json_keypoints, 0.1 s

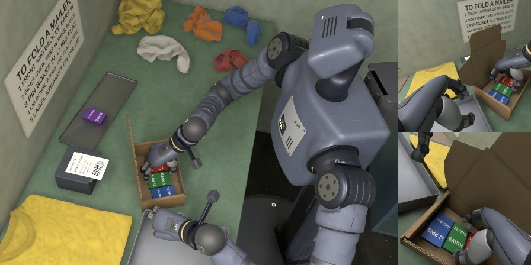R 457 -71 48, -2 -1 -100, 100 8 -2, 58, tips 15 14 125, 24 92 125, 6 81 126, -10 40 66, -21 39 59. L 459 111 121, -5 -48 -88, -92 37 -14, 35, tips 15 -22 124, 24 -72 125, 7 -72 126, -10 -40 66, -21 -40 59. Base. Camera 547 645 1246, -16 -58 -80, -98 17 7
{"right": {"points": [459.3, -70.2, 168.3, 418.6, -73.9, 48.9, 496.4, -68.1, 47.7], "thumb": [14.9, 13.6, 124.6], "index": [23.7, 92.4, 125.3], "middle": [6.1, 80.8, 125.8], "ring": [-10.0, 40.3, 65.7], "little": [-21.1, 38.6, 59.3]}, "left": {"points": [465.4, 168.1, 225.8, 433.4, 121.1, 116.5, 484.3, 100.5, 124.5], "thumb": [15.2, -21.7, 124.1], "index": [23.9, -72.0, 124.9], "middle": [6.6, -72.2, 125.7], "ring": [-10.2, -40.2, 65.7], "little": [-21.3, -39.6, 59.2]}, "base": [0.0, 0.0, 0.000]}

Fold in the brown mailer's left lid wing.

{"right": {"points": [460.2, -72.4, 173.2, 417.9, -75.8, 54.8, 492.5, -70.2, 51.7], "thumb": [15.4, 16.8, 124.1], "index": [23.7, 86.9, 125.3], "middle": [6.1, 78.7, 124.7], "ring": [-10.0, 40.3, 65.9], "little": [-20.7, 38.7, 59.3]}, "left": {"points": [465.4, 167.9, 225.8, 433.2, 121.1, 116.5, 484.4, 100.3, 124.5], "thumb": [15.5, -21.8, 123.8], "index": [23.3, -72.3, 125.7], "middle": [5.9, -72.5, 126.3], "ring": [-10.2, -40.1, 65.7], "little": [-21.0, -39.6, 59.2]}}
